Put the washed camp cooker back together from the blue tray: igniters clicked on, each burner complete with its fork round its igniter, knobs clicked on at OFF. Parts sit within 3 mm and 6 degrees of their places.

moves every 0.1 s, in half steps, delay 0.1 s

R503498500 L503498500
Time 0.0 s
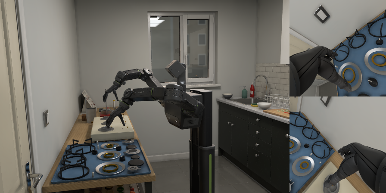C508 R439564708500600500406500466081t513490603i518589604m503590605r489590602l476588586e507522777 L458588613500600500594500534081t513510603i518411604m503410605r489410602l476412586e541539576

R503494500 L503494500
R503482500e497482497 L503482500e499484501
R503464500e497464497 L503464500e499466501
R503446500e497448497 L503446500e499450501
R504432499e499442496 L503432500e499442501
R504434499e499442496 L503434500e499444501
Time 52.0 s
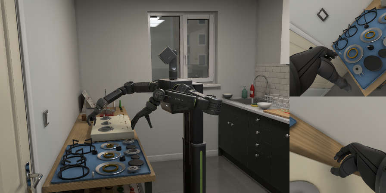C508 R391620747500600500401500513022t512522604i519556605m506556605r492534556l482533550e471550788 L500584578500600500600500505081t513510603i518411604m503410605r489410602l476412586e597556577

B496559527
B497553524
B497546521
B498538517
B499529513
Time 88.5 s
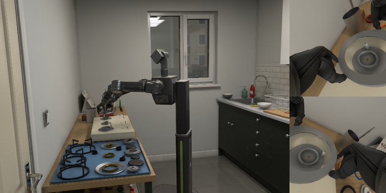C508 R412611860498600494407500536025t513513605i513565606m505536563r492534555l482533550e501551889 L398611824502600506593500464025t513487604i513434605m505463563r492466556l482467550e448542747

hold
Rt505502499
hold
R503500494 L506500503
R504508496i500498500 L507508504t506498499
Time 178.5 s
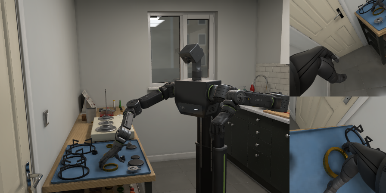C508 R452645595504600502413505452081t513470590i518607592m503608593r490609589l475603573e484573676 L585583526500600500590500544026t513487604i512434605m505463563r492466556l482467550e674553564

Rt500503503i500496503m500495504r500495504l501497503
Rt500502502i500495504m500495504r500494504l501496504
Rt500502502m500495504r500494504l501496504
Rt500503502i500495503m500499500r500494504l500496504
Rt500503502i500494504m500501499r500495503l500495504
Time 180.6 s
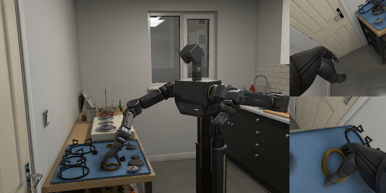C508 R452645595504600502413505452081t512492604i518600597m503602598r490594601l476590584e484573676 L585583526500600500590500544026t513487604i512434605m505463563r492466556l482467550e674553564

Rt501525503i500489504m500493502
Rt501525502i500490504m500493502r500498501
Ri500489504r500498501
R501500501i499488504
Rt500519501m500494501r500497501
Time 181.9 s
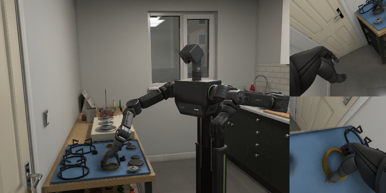C508 R452642594504600502413505452081t513499605i518597599m503598599r489594599l477593582e483573676 L585584526500600500590499544026t513487604i512434605m505463563r492466556l482467550e674553564

R495398535
R489390558e469442566
R484396587e470444593
R479408608e475444607
R478428627
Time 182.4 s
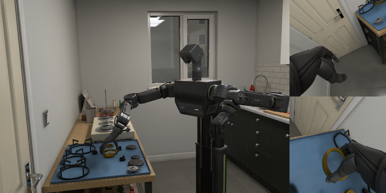C508 R450623604504600502413504452081t513499605i518597599m503598599r489594599l477593582e478563687 L585583526500600500590500544026t513487604i512434605m505463563r492466556l482467550e674552564

R475442635501498499500t499520501r501499500
R473458642
R473468645
R473478648
R473484648
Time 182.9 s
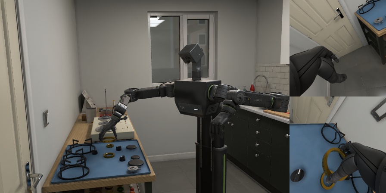C508 R445613631504600502413505451081t512499605i518597599m503598599r490595599l477593582e477556714 L584583526500600500590500544026t513487604i512434605m505463563r492466556l482467550e674553564

R473490648
R473492648
R473496648
R473496648
R473496645
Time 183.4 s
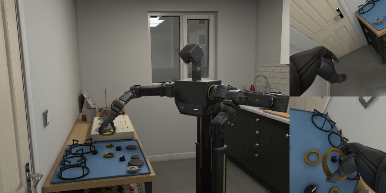C508 R439612661504600502413505451081t512499605i518597599m503598599r490595599l477593582e486552738 L584583526500600500590500544026t513487604i512434605m505463563r492466556l482467550e674552564

R473496645
R473498645
R473498645
R473496645
R474496647e553488546
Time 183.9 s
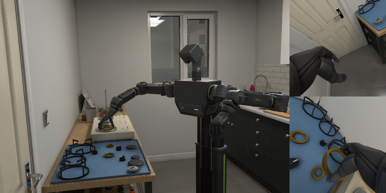C508 R433612691505600502413505451081t512499605i518597599m503598599r490595599l477593582e499548754 L584583526500600500590500544026t513487604i512434605m505463563r492466556l482467550e674552564

R474496647e549492539 Le497506500
R474496647
R473496642
R475498638t501519501i499488504
R478498627
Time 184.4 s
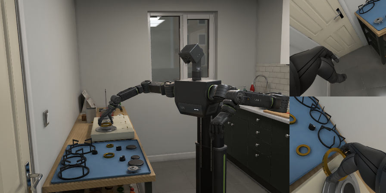C508 R427611720505600502413505451081t512499605i518597599m503598599r490595599l477593582e508546762 L584583526501600500590499544026t513487604i512434605m505463563r492466556l482467550e673553563

R481496616
R484498596
R487502579
R490508556
R495512538
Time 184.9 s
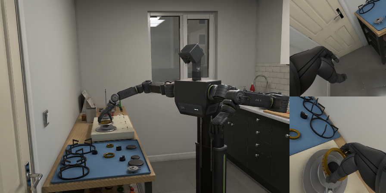C508 R423612741505600502413505451081t513499605i518597599m503598599r490595599l477593582e511546764 L584583526501600500590499544026t513487604i512434605m505463563r492466556l482467550e673553563

R498510518
hold
hold
hold
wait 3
R506496500
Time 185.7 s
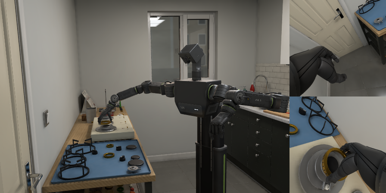C508 R422614745505600502413505451081t513499605i518597599m503598599r490595599l477593582e510547763 L584583526501600500590499544026t513487604i512434605m505463563r492466556l482467550e673553563

hold
hold
R504496499m501494502r500499500
hold
hold
R503496500
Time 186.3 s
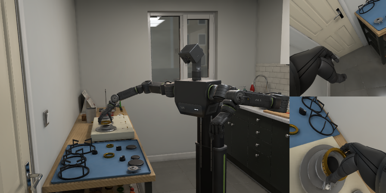C508 R422614744505600502413505451081t513499605i518597599m504598599r490595599l477593582e510546764 L584583526501600500590499544026t513487604i512434605m505463563r492466556l482467550e673553563

R503498500499500499500r499500500
R506500500
R507502499500500497500
R508506500500502497500
R506508500
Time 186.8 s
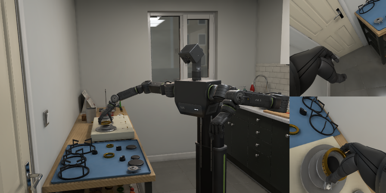C508 R423614744506600502413506451081t513499605i518597599m504598599r489595599l477593582e510546763 L584583526501600500590499544026t513487604i512434605m505463563r492466556l482467550e673553563

R506510500
R503510500
R503510500
R501510501
R504510502
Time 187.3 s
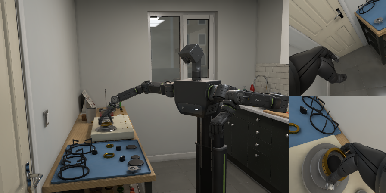C508 R423617744507600502413507452081t513499605i518597599m504598599r489595599l477593582e509547763 L584583526501600500590499544026t513487604i512434605m505463563r492466556l482467550e673553563

R504508502
R503510500
R503510500
R503510500
R503506500
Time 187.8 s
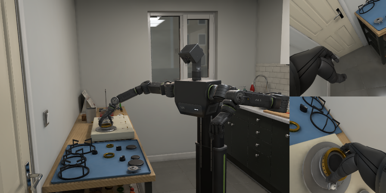C508 R423620744507600502413507452081t513499605i518597599m504598599r489595599l477593582e508547762 L584583526501600500590499544026t513487604i512434605m505463563r492466556l482467550e673553563

hold
R503500500
hold
hold
R501500501t500509502i500494503m500497501
Rt499500500i500500501m500500501l500501500
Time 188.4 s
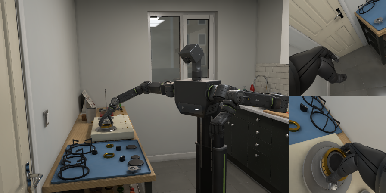C508 R423620744506600502413506452081t513499605i518597599m504598599r489595599l477593582e508547762 L584583526501600500590500544026t513487604i512434605m505463563r492466556l482467550e673553563

Rt500499499i500501499m500501499r500501499l500501499
Rt500499499i500501498m500502498r500502499l500502499
Rt500498499i500502498m500502498r500503498l500503498
Rt500497499i500503498m500503498r500504498l500503498
R503498500t500488495i500509494m500509494r500510494l500507493
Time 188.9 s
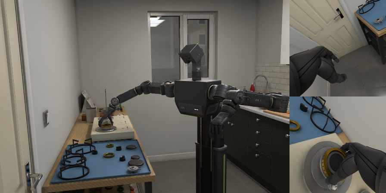C508 R423621744506600502413507452081t512496604i518599597m504600598r489597597l477595581e508547762 L584583526501600500590499544026t513487604i512434605m505463563r492466556l482467550e673553563

Rt498479490i500509494m500509494r500511493l498509491
Rt498479489r501509493
Rl499504496
Rt502493495l499502497
Rt502496496
Rr500501500
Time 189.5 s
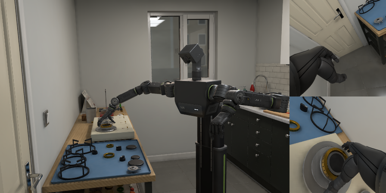C508 R423621744506600502413507452081t512472593i518609591m504610592r490609589l475603572e508547762 L584583526501600500590499544026t513487604i512434605m505463563r492466556l482467550e673553563

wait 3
R503494500
R501488501
R503470500
R501450499
R509434480500498500500t500505505i500495505m500495505r500494505l501494506
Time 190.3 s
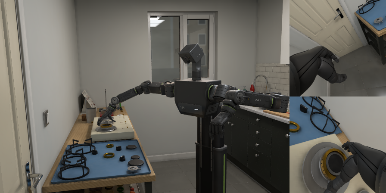C508 R423618744507600502413507452081t513470590i518609591m504610592r490610589l475603573e509547763 L584583526501600500590499544026t513487604i512434605m505463563r492466556l482467550e673553563

R522432448500496500500t500510508i500489508m500489508r500488509l501489510e525492517
R536444413500494500500t500511508i500487509m500488509r500487509l501489510
R545464388499494501500t500509505i500486509m500487508r500487508l500490507
R548480374499492501500t500505503i500488507m500488507r500487506l500490506
R549492367499492501500t500504502i500487505m500488504r500488504l500491505
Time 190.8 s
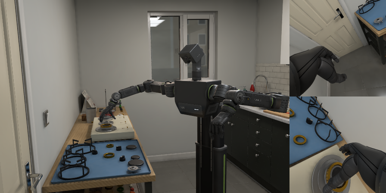C508 R428607730506600502414506449081t513481599i518595602m504596602r490595599l476588585e513545765 L584583526501600500590499544026t513487604i512434605m505463563r492466556l482467550e673553563

R551496365497490500500t500504502i500487502m500488502r500489502
R554500365497490500500t500506503i500491501m500490500r500494500
R554498365497490500500t500508503m500494500r500495500
R554498365497490500500t500511503m500497500
R552498367499490501500t500510502
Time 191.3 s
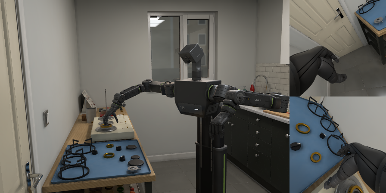C508 R439607703505600502418506443077t513490603i518580605m504581605r490582602l476581589e510544764 L584583526501600500590499544026t513487604i512434605m505463563r492466556l482467550e673553563

R552498367497488503500t500503501i500498500m500498500
R552500367497488503500t500508502i500494500m500496500
R552498367497488500500t500503500i500499500m500499500
R552498367497488500500t500502500i500502500m500501500
R552498367499488501500
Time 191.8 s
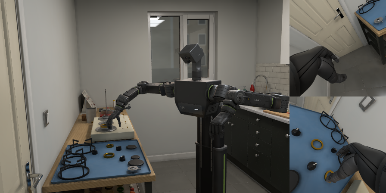C508 R449607675504600502422504437064t513500605i518576605m504578605r490581602l476581589e500547756 L584583526501600500590499544026t513487604i512434605m505463563r492466556l482467550e673553563

R552498367499488501500e432524421
R552498367497488503500e434520411
R549498367497490503500e436516401
R551498368497488503500
R552498367499488501500
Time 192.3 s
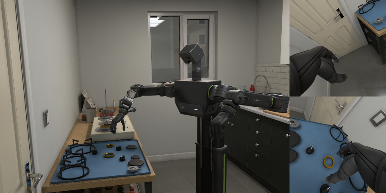C508 R459607647503600501428503431068t513499605i518579605m504579605r490581602l476581589e487552740 L584583526501600500590499544026t513487604i512434605m505463563r492466556l482467550e673553563

R552498367499488501500
R552500367499490501500
R552502367497490503500
R551506368497490503500e479516368
R552510370497490503500
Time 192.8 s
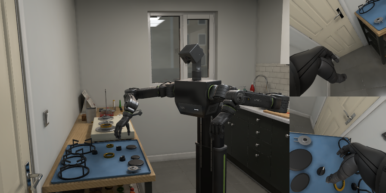C508 R469607620502600501433502426068t513499605i518579605m504579605r490581602l476581589e478556715 L584583526501600500590499544026t513487604i512434605m505463563r492466556l482467550e673553563

R551518371499490501500t500494499i500506500m500506500r500506500l500504498
R551528374499490501500t500489498i500512498m500512500r500511499l500509495
R548544379499490501500t500484494i500516494m500517496r500516496l500512493
R543560386497492503500t500483492i500516491m500517492r500517492l500513490e526536383
R537574406497492503500t499483489i500517488m500517489r500515491l499513489e530540402
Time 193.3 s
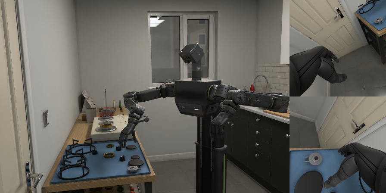C508 R480612593501600501439501421081t513487602i518592602m504593603r490594600l476591584e477560688 L585583526501600500590499544026t513487604i512434605m505463563r492466556l482467550e674553564

R527580433t499487491i500514490m500513490r500514490l498512488e530542427 Le499494499
R516576459499496501500t500501501i500492505m500490506r500490506l500491507e526542452
R507564482t501512507i500489508m500489508r500487508l501489509e519534476
R502544496499498501500t501512507i500488508m500489508l501489509e512522489
R501524501t500510505i500490505m500491504r500490504l500493504
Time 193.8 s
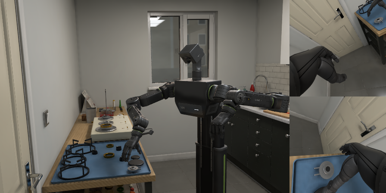C508 R484627581500600500441500419081t513481599i518596600m504596602r490595600l477589585e483568674 L585583526500600500590500544026t513487604i512434605m505463563r492466556l482467550e674553564

Ri500488504m500488502r500488502l500492504
Ri500489503m500488502r500489501
Rt500504502i500492502m500493501r500495500l500496502
Rt500509502i500495500m500495500r500497500
Rt500511502i500497500
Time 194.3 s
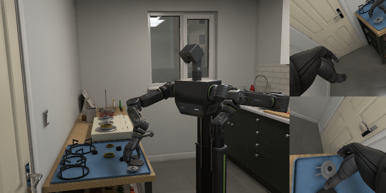C508 R484629581500600500442500419081t512489603i518582605m504582605r490582602l477581589e483570673 L585583526500600500590500544026t513487604i512434605m505463563r492466556l482467550e674552564

Rt500504501i500496501m500498500
R498498504t500502500i500500501
R497500506t500502500
Ri500501499
hold
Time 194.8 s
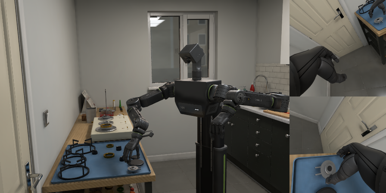C508 R484630581500600500442500419069t513498605i518580606m504580605r490580602l477581589e483570673 L585583526500600500590500544026t513487604i512434605m505463563r492466556l482467550e674552564

R498498504
hold
hold
R500512503499500499500
R500530503
R500550503
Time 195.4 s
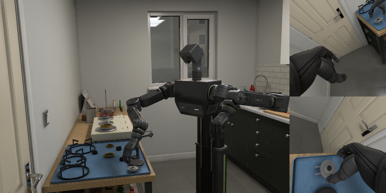C508 R484630581500600500442500419068t513499605i518580605m504580605r490580602l477581589e483570674 L585583526500600500590500544026t513487604i512434605m505463563r492466556l482467550e674552564

R501558501
R500556503
R501544501
R500526503499500501500
hold
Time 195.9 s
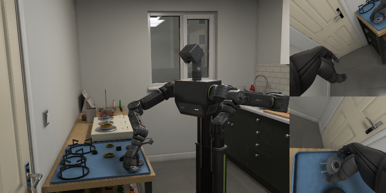C508 R484641581500600499442500419068t513499605i518580605m504580605r490580602l477581589e486576673 L585583526500600500590500544026t513487604i512434605m505463563r492466556l482467550e674552564

hold
Rt500502500i500495500m500497500r500497500l500491502
Rt500504500i500493500m500495500r500495500l500489502
Rt500504500i500493500l500490502
Rt500504500i500493500m500495500r500495500l500493501
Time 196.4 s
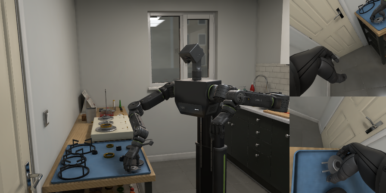C508 R484642581500600499442499419061t513502605i518575605m504576605r490577602l477572591e486576673 L585583526500600500590500544026t513487604i512434605m505463563r492466556l482467550e674552564

Rt500504500i500493500m500495500r500495500l500494500
Rt500504500m500495500r500495500
Rt500499500i500500501m500495500r500495500l500496500
Rt500505500i500497500m500499500r500494500l500502500
Rt500514500i500493500m500498500
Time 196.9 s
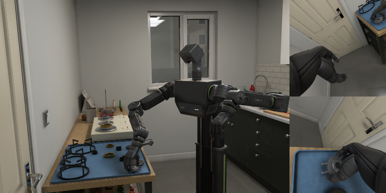C508 R484642581500600499442499419056t513502604i518570605m504571605r490570602l477564592e486576673 L585583526500600500590500544026t513487604i512434605m505463563r492466556l482467550e674552564

Rt501523499i499489499m500497500
Rt501524498i499489499m500495499r500497500
Ri499487499m500494499
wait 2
R500482503
R500462503
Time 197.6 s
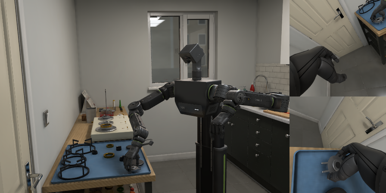C508 R484642581500600499442499419053t513505605i518570606m503572605r490568602l477567592e486576673 L585583526500600500590500544026t513487604i512434605m505463563r492466556l482467550e674552564

R497430508500504500500e481462507
R493404515500506500500e474448516
R481388535500510500500e468440533
R466386554500512500500e466440552
R453396575500514500500
